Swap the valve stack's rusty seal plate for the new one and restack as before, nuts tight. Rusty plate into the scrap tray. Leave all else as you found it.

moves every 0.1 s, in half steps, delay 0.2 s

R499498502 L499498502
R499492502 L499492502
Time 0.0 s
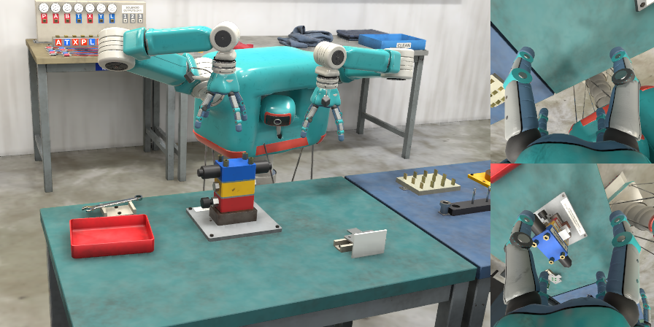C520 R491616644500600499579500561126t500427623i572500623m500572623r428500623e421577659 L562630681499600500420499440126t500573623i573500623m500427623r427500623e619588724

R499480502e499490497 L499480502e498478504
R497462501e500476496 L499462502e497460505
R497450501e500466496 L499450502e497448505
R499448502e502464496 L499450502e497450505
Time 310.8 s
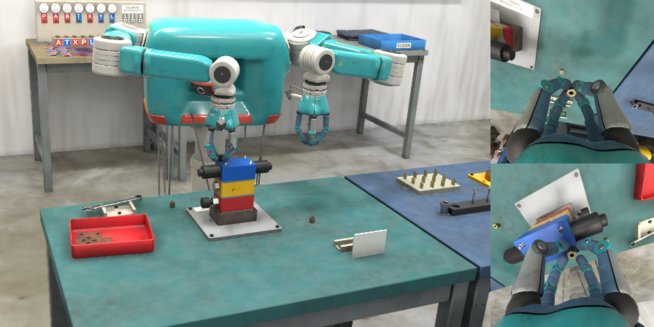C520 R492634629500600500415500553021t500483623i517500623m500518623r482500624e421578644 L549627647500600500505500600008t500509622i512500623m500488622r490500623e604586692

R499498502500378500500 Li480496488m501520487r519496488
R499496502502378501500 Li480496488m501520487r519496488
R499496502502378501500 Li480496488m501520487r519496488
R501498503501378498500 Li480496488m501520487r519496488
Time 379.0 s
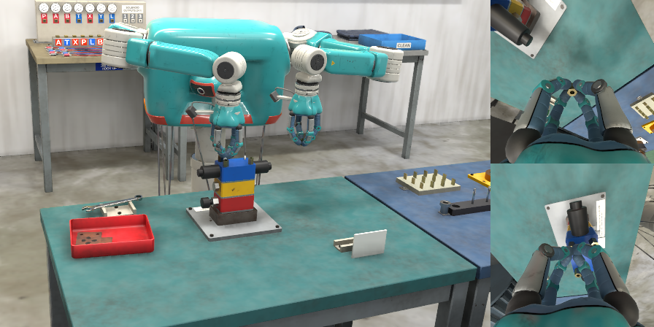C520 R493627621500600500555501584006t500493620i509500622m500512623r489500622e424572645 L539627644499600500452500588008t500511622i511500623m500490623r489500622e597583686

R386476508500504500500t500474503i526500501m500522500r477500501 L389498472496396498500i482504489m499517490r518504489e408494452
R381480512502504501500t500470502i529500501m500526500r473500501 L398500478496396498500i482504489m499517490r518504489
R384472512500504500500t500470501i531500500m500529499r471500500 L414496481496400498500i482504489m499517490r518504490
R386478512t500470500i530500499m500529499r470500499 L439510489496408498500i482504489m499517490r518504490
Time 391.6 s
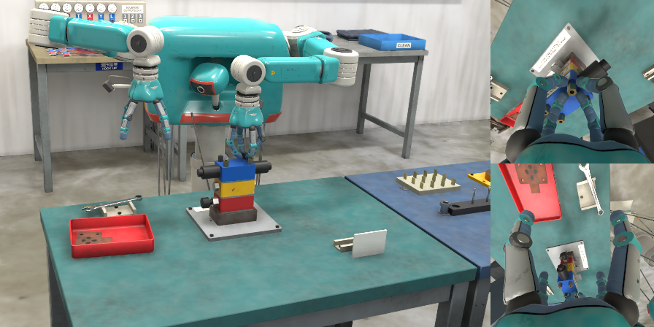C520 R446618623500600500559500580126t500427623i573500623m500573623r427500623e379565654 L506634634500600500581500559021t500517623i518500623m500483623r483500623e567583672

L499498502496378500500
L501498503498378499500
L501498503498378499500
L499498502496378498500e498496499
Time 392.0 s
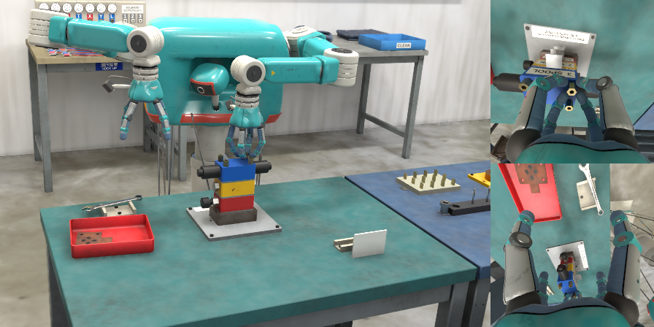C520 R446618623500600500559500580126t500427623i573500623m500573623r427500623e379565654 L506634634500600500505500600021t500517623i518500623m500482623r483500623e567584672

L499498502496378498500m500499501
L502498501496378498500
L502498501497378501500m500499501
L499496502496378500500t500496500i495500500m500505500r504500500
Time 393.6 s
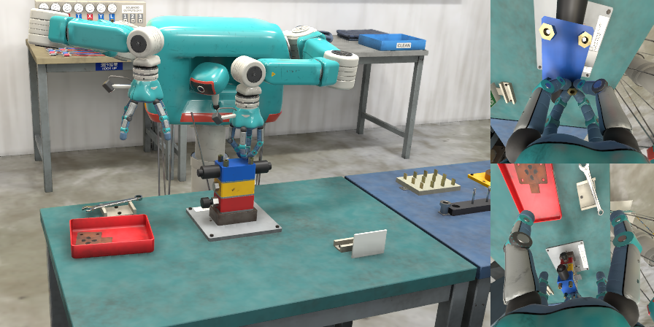C520 R446618623500600500559500580126t500427623i573500623m500573623r427500623e379565654 L506634634500600500409500542008t500512623i511500623m500490623r489500623e567584672

L498496504502622501500
L500496504502622501500e502494501
L500496504504622502500
L500496504504622502500
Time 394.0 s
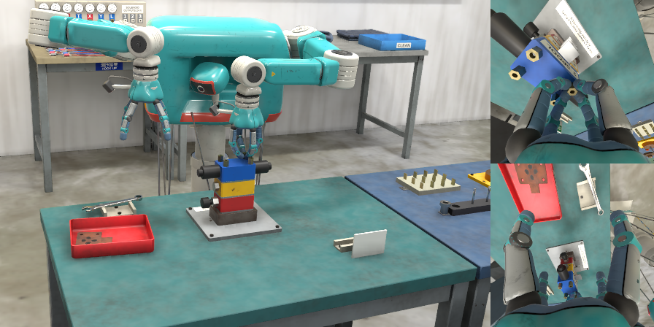C520 R446618623500600500559500580126t500427623i573500623m500573623r427500623e379564654 L506634634500600500476500597008t500511622i511500623m500490623r490500623e567584672

L500496504502622501500
L500496504503624499500
L502496505503624499500e500494500
L502496505504622500500
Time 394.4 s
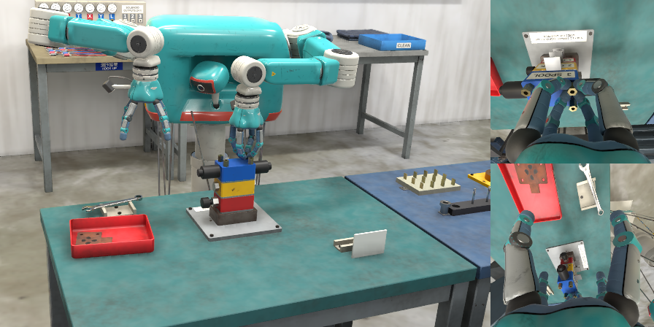C520 R446618623500600500559500580126t500427623i573500623m500573623r427500623e379564654 L506634634500600500561500579008t500511622i511500623m500490623r489500623e567584672

L502496505504622500500
L502496505502622501500
L503496504502622501500
L505496504503622499500e503494499
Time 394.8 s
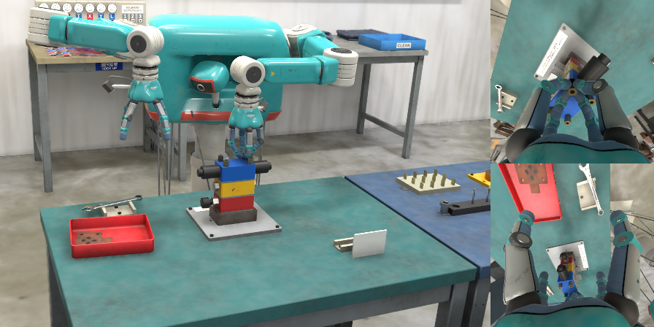C520 R446618623500600500559500580126t500427623i573500623m500573623r427500623e379564654 L506634634500600500600500502008t500511622i511500623m500490623r489500623e567583672

L503496504503622499500
L503496504504622500500i481501489r519501489
L504496502504622502500e500494500
L504496502502622501500i481501489r518501489
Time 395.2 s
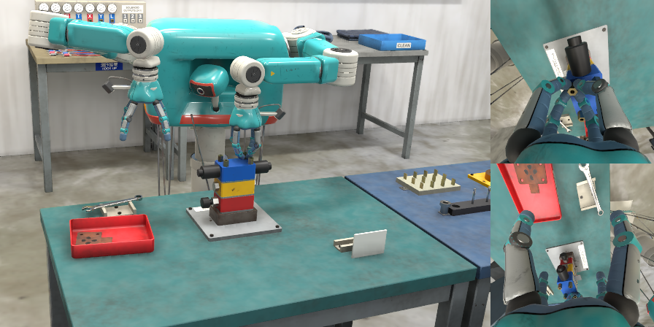C520 R446618623500600500559500580126t500427623i573500623m500573623r427500623e379565654 L505634634500600500564500423008t500511622i511500623m500490623r489500623e567583672

L504496502502622501500i481501489r519501489
L504498502502622501500i481501488r519501488
L504498502502622501500i481501488r519501488
L502496501502622501500i481501488r519501488e500494500
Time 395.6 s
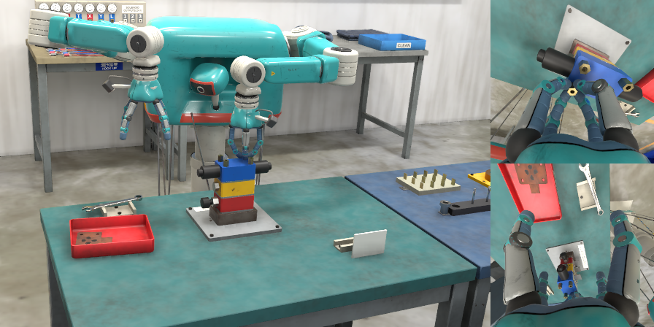C520 R446618623500600500559500580126t500427623i573500623m500573623r427500623e379565654 L506634634500600500479500402008t500511623i511500623m500490623r489500623e567583672

L502496501502602501500t500492496i488501494m500511494r512501494
L502496501500558500500t500499499i498500499m500502499r502500499
L502494501500500500500t500501500i501500500m500499500r499500500
L502496501498438499500t500502500i502500500m500497500r498500500
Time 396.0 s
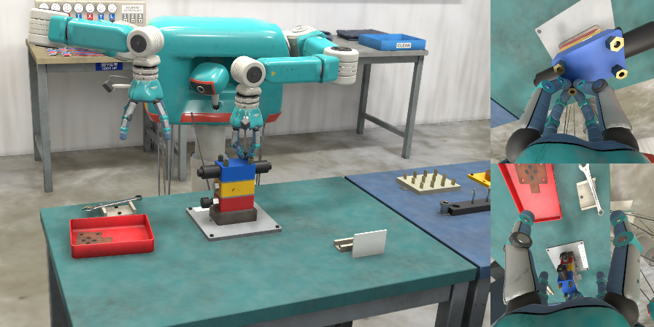C520 R446618623500600500559500580126t500427623i573500623m500573623r427500623e379565654 L506634634500600500422500438009t500512623i512500623m500490623r489500623e567582672

L499496502496396498500t500503500i503500500m500497500r497500500
L499496502496380498500t500503499i504500499m500496499r497500499
L499498502498378499500i504500500e498498499
L499498502498378499500t500501500m500496500r497500500
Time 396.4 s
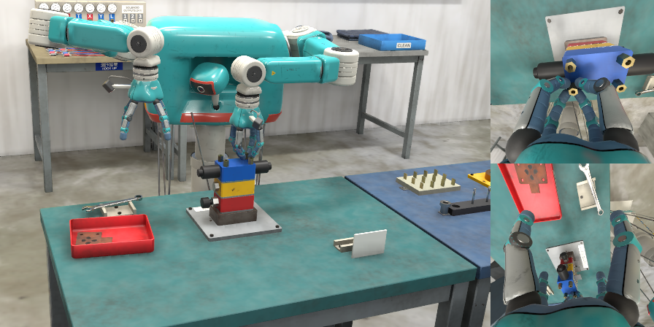C520 R446618623500600500559500580126t500427623i573500623m500573623r427500623e379565654 L506634634500600500473500404016t500516623i514500623m500487623r486500623e567583672

L499496502496378498500i502500500
L499496502496378498500
L501498503496378498500t500501500i501500500
L501498503498378499500e502498501
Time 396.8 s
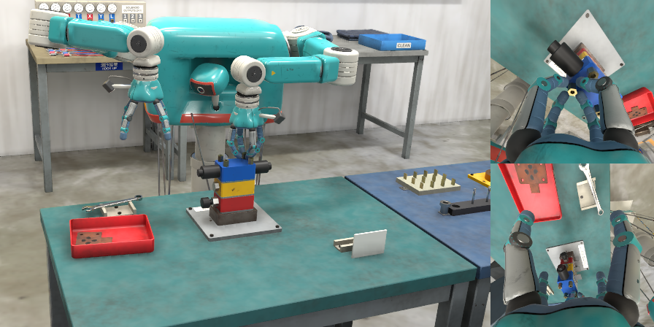C520 R446618623500600500559500580126t500427623i573500623m500573623r427500623e379565654 L506634634500600500559500419020t500517623i517500623m500483623r483500623e567583672

L499498502498378499500
L499496502496378498500
L498498504496378498500
L499498502496378498500
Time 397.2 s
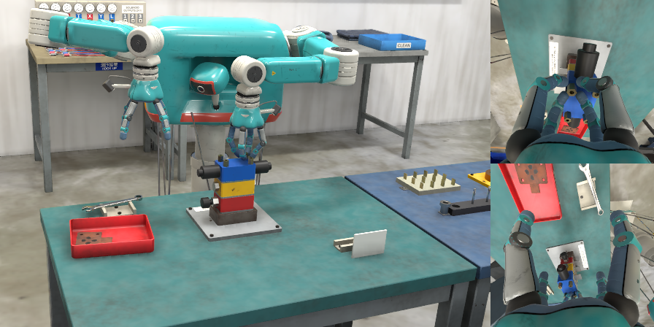C520 R446618623500600500559500580126t500427623i573500623m500573623r427500623e379565654 L506634634500600500600500495021t500518623i517500623m500483623r483500623e567583672

L501498503496378498500r499500500e502500501
L502500501498378499500
L499498502497378501500
L499498502496378498500e500500500
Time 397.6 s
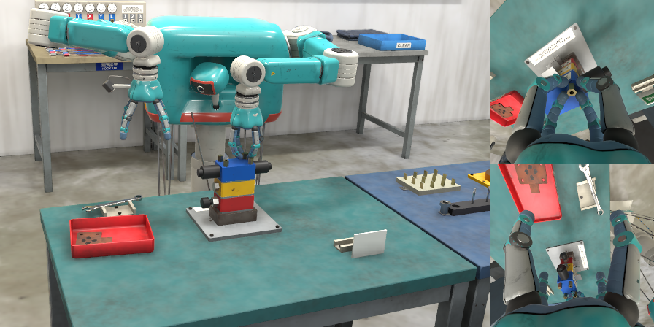C520 R446618623500600500559500580126t500427623i573500623m500573623r427500623e379565654 L506634634500600500566500575021t500518623i517500623m500483623r483500623e567583672

L499496502496378498500
L499496502496378498500
L499496502498378499500
L501498503498378499500e502500501
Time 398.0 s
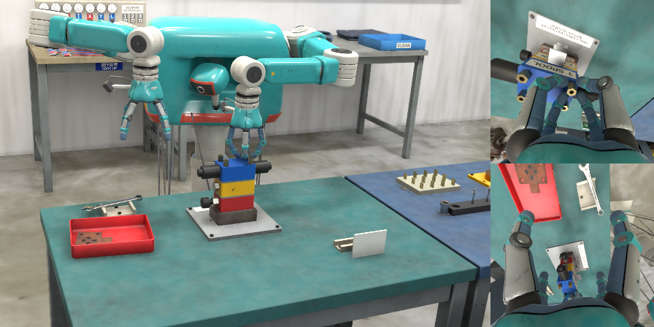C520 R446618623500600500559500580126t500427623i573500623m500573623r427500623e379565654 L506634634500600500482500598021t500518623i517500623m500483623r482500623e567584672

L502500501496376498500m500498501
L499498502496378498500
L498498504496378498500t500496500i496500500m500504500r505500500
L499498502496378498500m500505500
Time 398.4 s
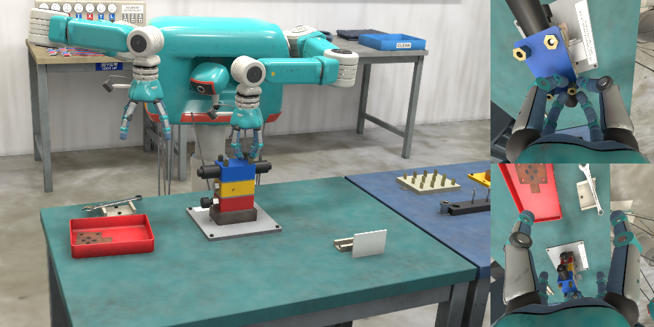C520 R446618623500600500559500580126t500427623i573500623m500573623r427500623e379565654 L506634634500600500412500548022t500518623i517500623m500483623r482500623e567584672

L499498502496396498500t500496500i495500500m500505500e500496500
L499496502498442499500t500496500i495500500m500505500r505500500
Lt500496500i495500500m500505500r505500500
Lt500497500i501500500m500506500r505500500
